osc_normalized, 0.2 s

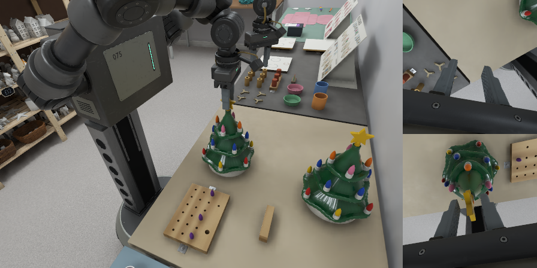R 458 32 1087, 0 0 -100, 16 -99 0, 34. L 458 302 1098, 0 0 -100, -66 -75 0, 40. Base. Camera 723 -514 1460, -44 64 -63, 86 51 -8

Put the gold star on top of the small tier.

[0.002, 0.002, 0.086, 0.000, 0.000, 0.000, 0.39, 0.000, 0.000, 0.000, 0.000, 0.000, 0.000, 0.28, 0.000, 0.000, 0.000]
